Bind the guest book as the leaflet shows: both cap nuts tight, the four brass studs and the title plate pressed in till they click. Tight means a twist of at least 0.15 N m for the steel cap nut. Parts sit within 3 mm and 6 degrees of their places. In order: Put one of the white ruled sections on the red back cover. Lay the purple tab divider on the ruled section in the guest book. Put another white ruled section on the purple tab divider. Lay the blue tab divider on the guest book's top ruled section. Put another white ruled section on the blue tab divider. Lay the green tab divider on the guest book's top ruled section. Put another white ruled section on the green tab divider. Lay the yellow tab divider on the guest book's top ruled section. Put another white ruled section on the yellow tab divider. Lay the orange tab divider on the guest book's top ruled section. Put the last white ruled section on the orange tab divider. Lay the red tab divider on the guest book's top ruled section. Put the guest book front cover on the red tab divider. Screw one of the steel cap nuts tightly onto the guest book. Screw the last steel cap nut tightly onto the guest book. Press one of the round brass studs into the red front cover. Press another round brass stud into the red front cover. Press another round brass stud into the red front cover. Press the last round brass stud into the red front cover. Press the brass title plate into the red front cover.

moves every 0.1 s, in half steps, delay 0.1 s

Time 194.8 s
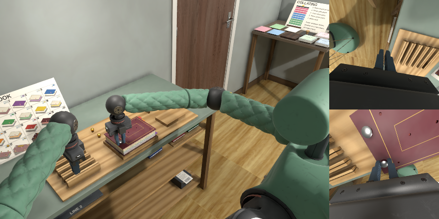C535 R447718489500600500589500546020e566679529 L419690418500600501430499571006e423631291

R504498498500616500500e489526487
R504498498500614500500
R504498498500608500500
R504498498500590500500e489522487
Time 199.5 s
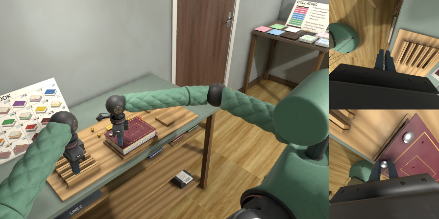C535 R447718489500600500497500600021e567674530 L419690418500600501430499571006e423631291

R504498500500554500500
R502498500500530500500
hold
hold
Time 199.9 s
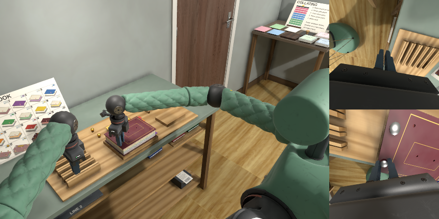C535 R447718489500600500530500595020e567675529 L419690418500600501430499571006e423631291

hold
R502498500500522502500
R502498500500548502500
R504498500500578500500e489514491
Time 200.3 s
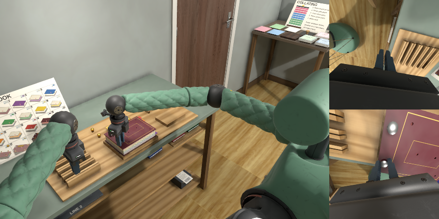C535 R447718489500600500539500592020e567676529 L419690418500600501430499571006e423631291

R504498500498594500500
R502498500498588500500
R504498500500566500500
R504498500500538500500
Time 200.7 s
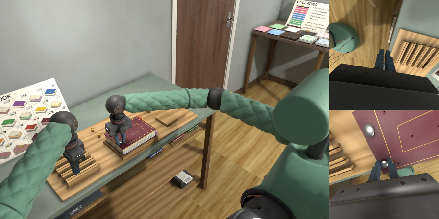C535 R447718489500600500583500556021e566679529 L419690418500600501430499571006e423631291

hold
hold
hold
R504498500500522500500e490498495
